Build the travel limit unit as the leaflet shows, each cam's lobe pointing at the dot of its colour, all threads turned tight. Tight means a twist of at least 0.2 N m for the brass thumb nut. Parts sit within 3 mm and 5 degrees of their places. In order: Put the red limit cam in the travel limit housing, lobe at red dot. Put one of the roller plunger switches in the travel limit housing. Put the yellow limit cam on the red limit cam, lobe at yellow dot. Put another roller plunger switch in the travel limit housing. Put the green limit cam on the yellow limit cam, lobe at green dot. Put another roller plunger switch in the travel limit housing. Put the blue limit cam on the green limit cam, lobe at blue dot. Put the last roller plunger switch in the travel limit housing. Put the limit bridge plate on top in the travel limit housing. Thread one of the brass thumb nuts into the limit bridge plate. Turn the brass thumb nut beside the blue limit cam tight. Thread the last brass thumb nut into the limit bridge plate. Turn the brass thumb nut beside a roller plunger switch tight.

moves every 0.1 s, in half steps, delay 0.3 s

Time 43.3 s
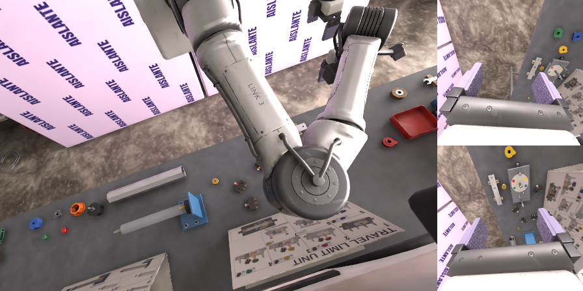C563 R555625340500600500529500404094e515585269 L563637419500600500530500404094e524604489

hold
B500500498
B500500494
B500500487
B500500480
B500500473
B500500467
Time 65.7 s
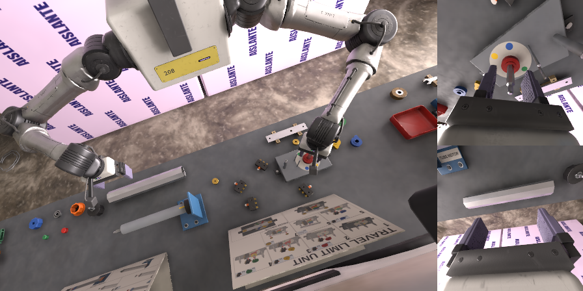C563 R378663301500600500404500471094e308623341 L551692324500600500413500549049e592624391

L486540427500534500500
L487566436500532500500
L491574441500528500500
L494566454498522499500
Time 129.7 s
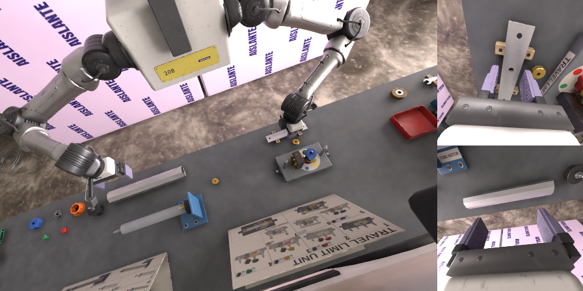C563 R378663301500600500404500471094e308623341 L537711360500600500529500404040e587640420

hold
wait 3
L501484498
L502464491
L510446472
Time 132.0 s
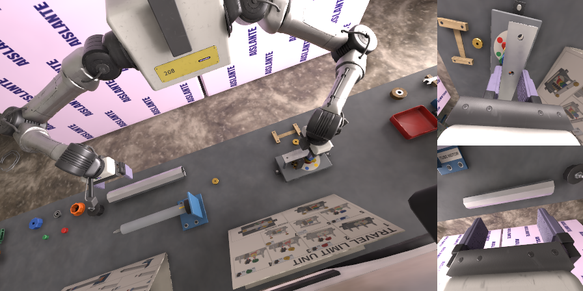C563 R378663301500600500404500471094e308623341 L548687326500600500529500404031e586641398

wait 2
L498500499
L498502499
L501506498500498500500
L501510498
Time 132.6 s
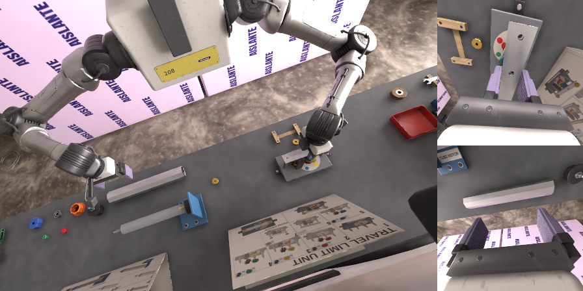C563 R378663301500600500404500471094e308623341 L548687326500600500529500404031e586641398

L500512500
L500512500
L500510500
L500506500
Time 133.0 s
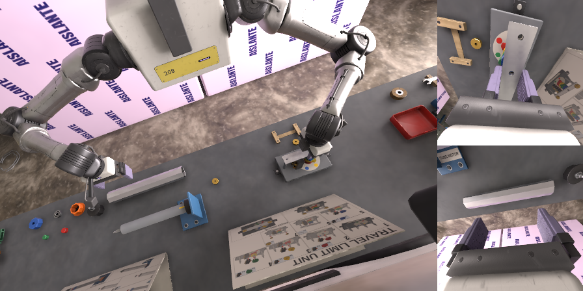C563 R378663301500600500404500471094e308623341 L548688325500600500530500405031e586642398

L500504500
hold
hold
hold
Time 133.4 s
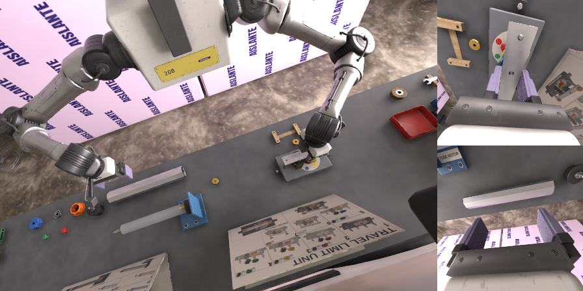C563 R378663301500600500404500471094e308623341 L548690325500600500530500405031e586643398

L500502500
L500506500
L500508500
L500508500500500500510
L500506500500500500509
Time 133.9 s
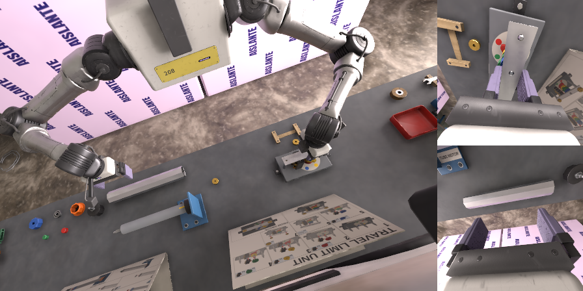C563 R378663301500600500404500471094e308623341 L548691325500600500530500405031e585643398

L500504500
hold
hold
hold
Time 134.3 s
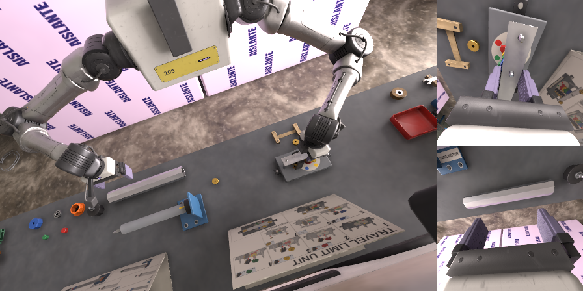C563 R378663301500600500404500471094e308623341 L548693325500600500530500405040e585644398

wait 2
L500482503e507486498
L498464509500502500503
L495462532
L489478558500504500500
L484510574
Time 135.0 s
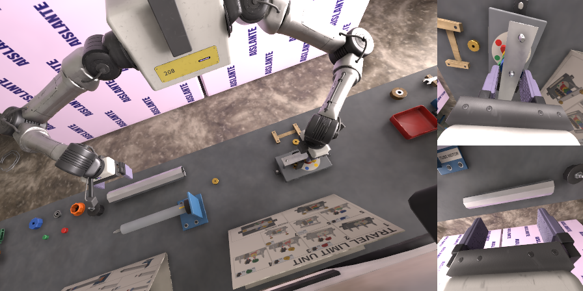C563 R378663301500600500404500471094e308623341 L548689326500600500529500404040e586641398

L484540574500504500500
L486564566500504500500
L489572555500504500500
L492564535
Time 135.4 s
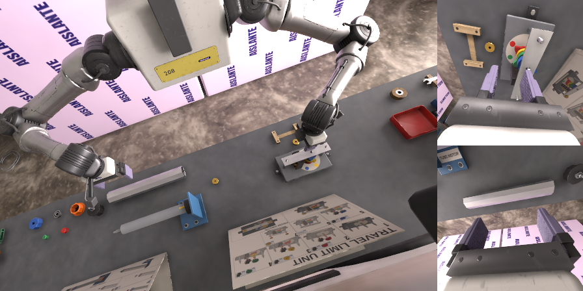C563 R379663301500600500404500471094e308623341 L545690340500600500527500404043e589637408

L496550517502502501500
L499530504
L500516500
hold
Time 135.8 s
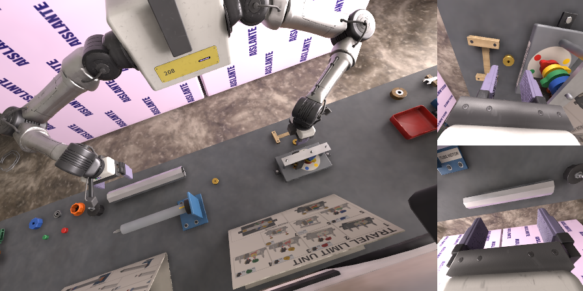C563 R378663301500600501404500471094e308623341 L543702348500600500525500403043e588640414

hold
hold
L500500500
hold
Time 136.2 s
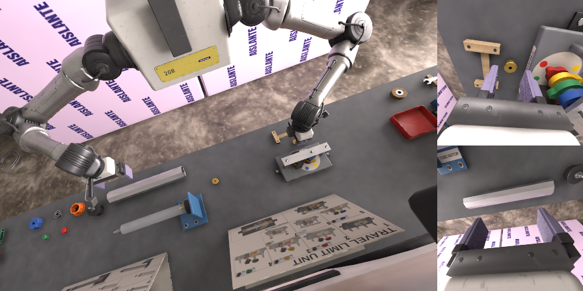C563 R378663301500600500404500471094e308623341 L543705348500600501525501403043e588641414

hold
L500510500
L500522500500498500500
L500534500
L501538498498498499460
L500530500498498499460
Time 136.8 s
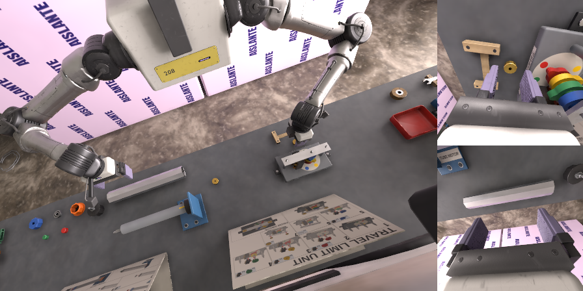C563 R378663301500600500404500471094e308623341 L543708348500600501525501403043e587642414

L500518500500498500460
hold
L501502498
L500500500500500500464
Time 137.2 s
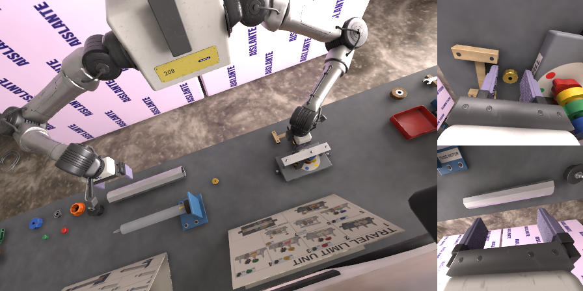C563 R378663301500600500404500471094e308623341 L543714348500600500526500404040e585645414

hold
L500500500
hold
hold
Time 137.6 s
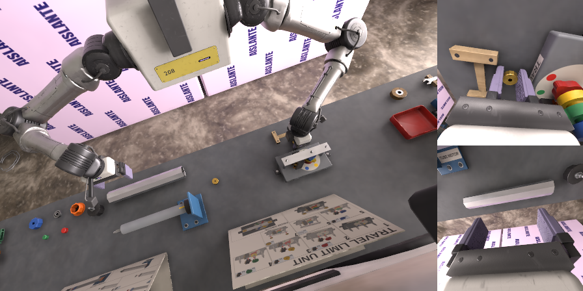C563 R378663301500600500404500471094e308623341 L543714348500600500526500404025e585645414

hold
L503478497
L508452493500496500500e514472496
L520424485500488500500
L530408475500480500500
L536402468500474500500
L542406464500472500500
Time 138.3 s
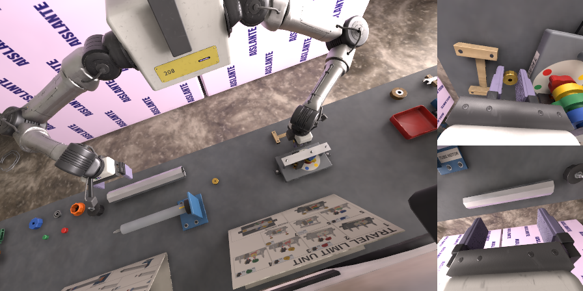C563 R378662301500600500404500471094e308623341 L545705346500600500530500405025e588640413

L552426455500466500500
L560452448500460500500
L557478451500460500500
L545494460500468500500
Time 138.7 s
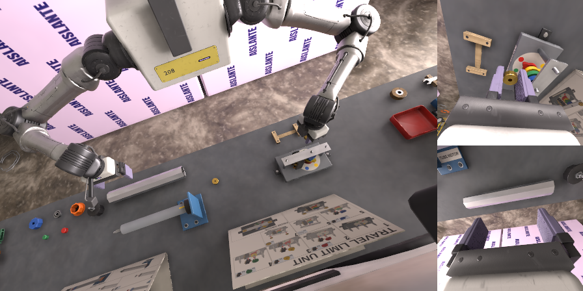C563 R378663301500600500404500471094e308623341 L554686339500600500550500413025e591633411

L525506479500482500500
L509510492
L500512500
L500508500
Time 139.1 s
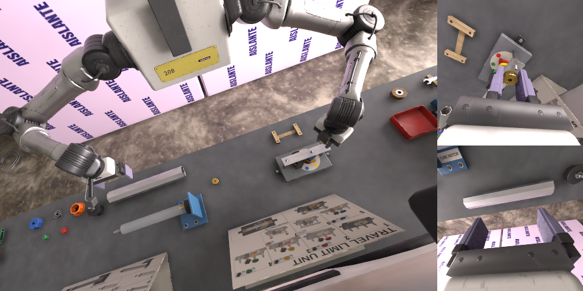C563 R378663301500600500404500471094e308623341 L564683331499600500568501426025e591633408

L500504500
L500502500
hold
hold
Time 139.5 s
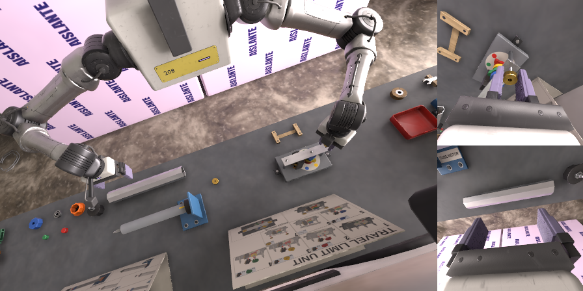C563 R378663301500600500404500471094e308623341 L564685330500600500568500427025e590634408

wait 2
L500502500
L501508498
L501512498
L500512500
L500512500
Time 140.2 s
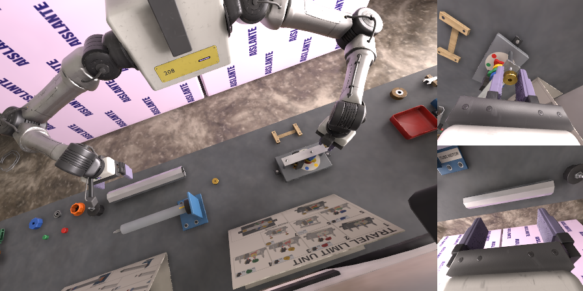C563 R378663301500600500404500471094e308623341 L564686330500600500568500427025e590635408

L500512500
L500508500
L500504500
hold
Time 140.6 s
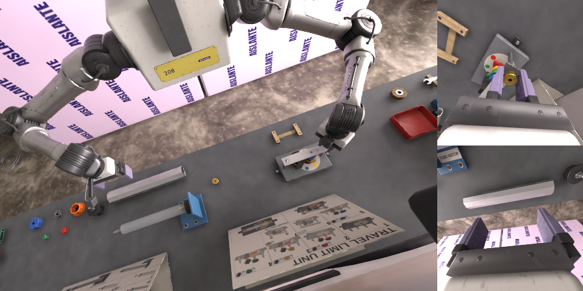C563 R378663301500600500404500471094e308623341 L564689330500600500568500427025e590636408

hold
L500504500500550500500
L500504500500600500500
L500504500500620500500e508482493
L500504500500622500500
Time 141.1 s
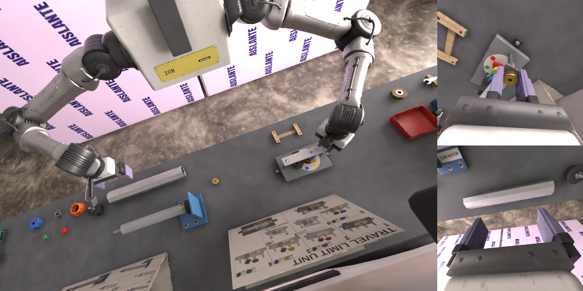C563 R379663301500600500404500471094e308623341 L564689330500600500549500413025e590635407

L500502500500624500500
L500502500500624500500
L500502500500624500500
L500502500500622500500
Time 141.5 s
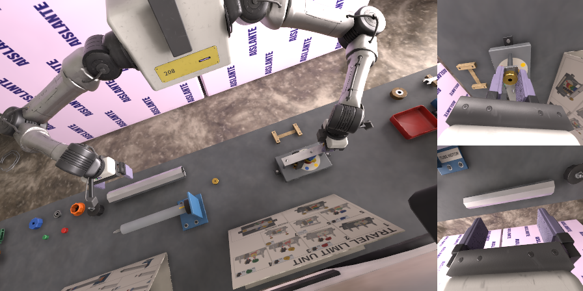C563 R379663301500600500404500471094e308623341 L564689330500600500464500407025e591632407

L500502500500622500500
L500502500500622500500
L500502500500622500500
L500502500500622500500e504484495
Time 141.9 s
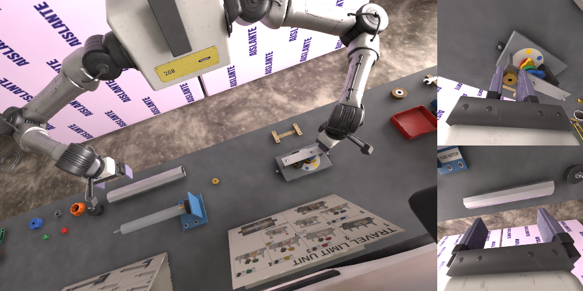C563 R378663301500600500404500471094e308623341 L564689330500600500405500470025e592630406

L500502500500622500500
L500502500500622500500
L500502500500622500500
L500502500500622500500
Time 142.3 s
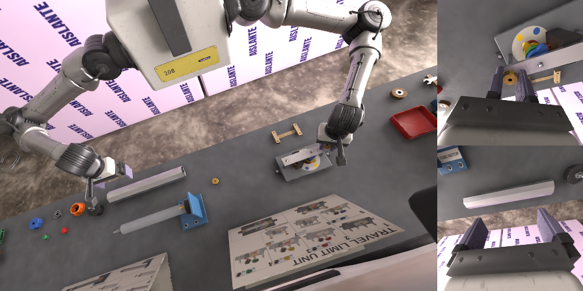C563 R379662301500600500404500471094e308623341 L564689330500600500411500546025e593627405

L500500500500622500500
L500500500500622500500
L500500500500622500500
L500500500500622500500
